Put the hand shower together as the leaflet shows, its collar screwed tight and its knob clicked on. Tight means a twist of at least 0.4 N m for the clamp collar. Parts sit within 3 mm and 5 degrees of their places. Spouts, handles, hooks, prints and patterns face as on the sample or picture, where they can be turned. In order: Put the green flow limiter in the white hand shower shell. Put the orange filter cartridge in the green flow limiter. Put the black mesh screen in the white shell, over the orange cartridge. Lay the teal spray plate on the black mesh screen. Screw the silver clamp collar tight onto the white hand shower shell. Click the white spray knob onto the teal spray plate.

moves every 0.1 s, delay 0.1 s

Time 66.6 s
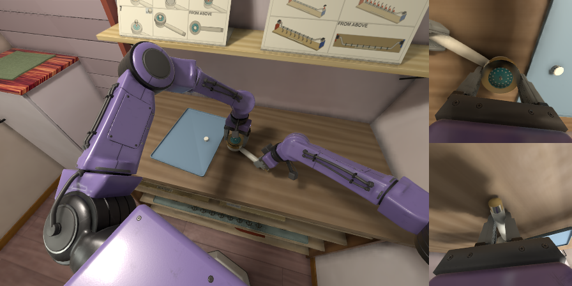C550 R547654350470591530428500431022e599576262 L524648374500600501420499559076e464547337 E533551

L499500500499578500500e480520510
L499500500499578500500
L499500500499578500500
L499500500499578501500e485520507
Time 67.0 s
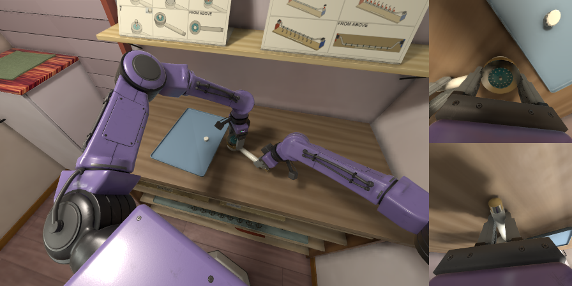C550 R547654350470591530428499430022e598576262 L524648374500600501480499598076e459551340 E533551

L499500500499578501500
L500500500499578501500
L499500501500578501500e490519505
L499500500500578501500
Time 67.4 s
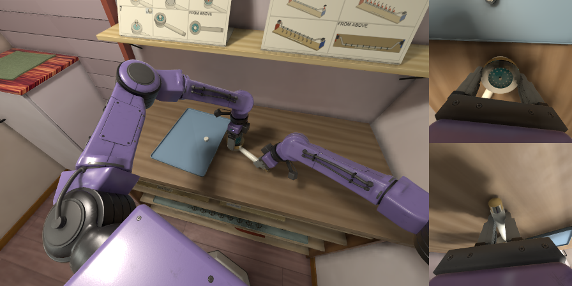C550 R547654350470591530428499431022e598576262 L524648374500600500568500574076e454558342 E533551

L499501500500577501500
L499501500500577501500e494517503
L499501500500578501500
L500501501501578501500
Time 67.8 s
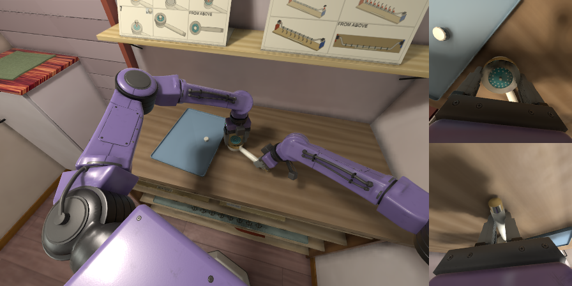C550 R547654350471591530428500431022e598576262 L524648374501600499600499500076e451564343 E533551

L500501501501578501500e496516502
L500501501501578501500
L499501500501578501500
L499501500501575501500
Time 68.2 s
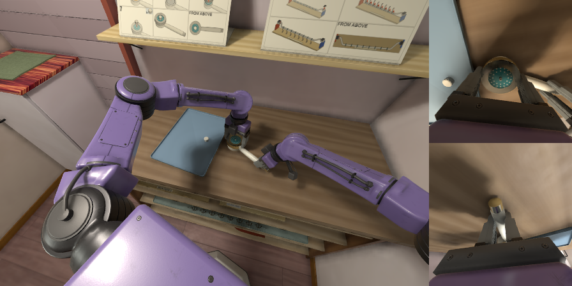C550 R547654350471591531428500431022e598576262 L524648374501600499567499425076e449568343 E533551

L499501500501559501500e496509500
L500501500501540501500
hold
hold
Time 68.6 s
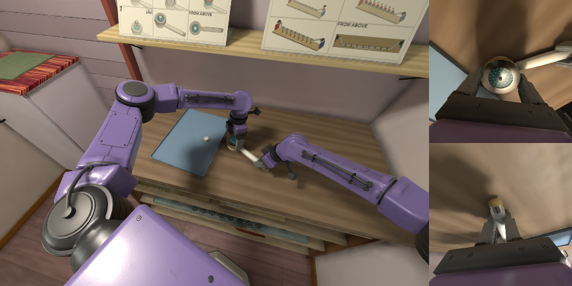C550 R547654350471591531427500431022e598576262 L524648374501600500523499403076e449570344 E533551

hold
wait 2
R501500499 L499500499500502501500
R501499500500498500526 L499499499500500501518
hold
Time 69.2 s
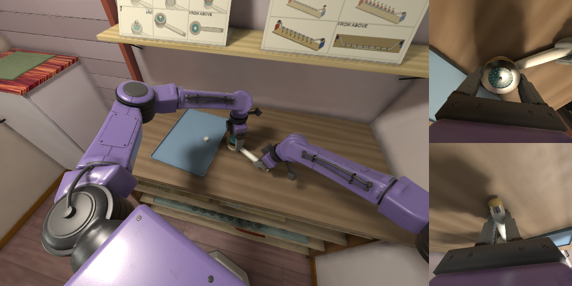C550 R547654350471591531427500432022e599576262 L524648374501600500521499402077e449571343 E533551

hold
hold
hold
hold
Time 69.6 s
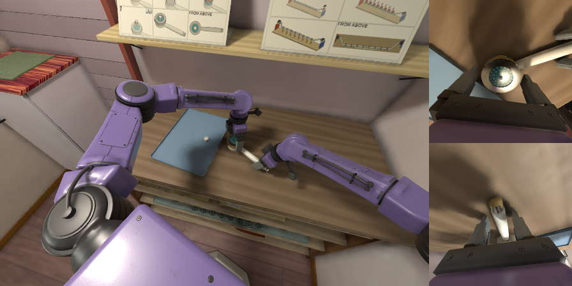C550 R547654350471591531428500431048e599576262 L523648374500600500521500402094e449570343 E533551

R502494497 L500493500
R505486494 L498486500500499500500
R511473488 L490481502500495500500
R516462482 L479482504500490500500
R524457475 L465490508500484500500e468496496
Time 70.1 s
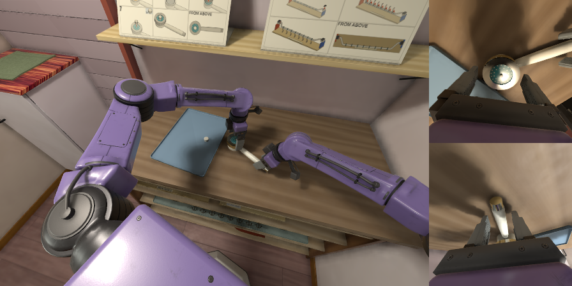C550 R548651348471591531428500431048e600574260 L523645374500600500522500403094e448569343 E533551

R528458470 L454499511500479500500
R526466472e527481468 L447507512500476500500
R520475478e521488473 L446510513500475500460
R512486486 L447510512500476500460
